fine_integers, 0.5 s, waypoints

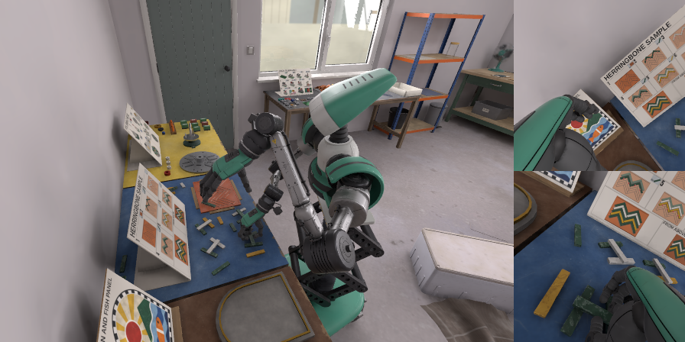R 374 132 8, -5 20 -98, 96 27 0, 11, tips 18 29 106, 17 66 108, 6 43 74, -10 40 66, -21 39 60. L 445 318 404, 0 0 -100, -98 -19 0, 96, tips 15 12 123, 21 -106 124, 4 -106 125, -13 -107 122, -28 -104 102. Base. Camera 383 881 837, -2 -84 -55, -100 1 3
37429,13229,775,-17912,-23739,-1914,1065,1760,2878,10619,1738,6551,10836,626,4335,7424,-994,4049,6613,-2110,3945,5977,44516,31826,40370,24249,-19942,-6,9600,1506,1202,12308,2108,-10567,12423,399,-10620,12530,-1252,-10690,12154,-2813,-10440,10220,0,0,0

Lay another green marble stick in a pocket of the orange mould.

37419,13241,788,-17905,-23737,-1933,380,1760,3278,10619,1838,5951,10736,624,4347,7446,-1001,4045,6524,-2171,3953,5935,44504,31832,40371,24247,-19942,-3,9600,1506,1202,12308,2108,-10567,12423,399,-10620,12530,-1252,-10690,12154,-2813,-10440,10220,0,-7,-1
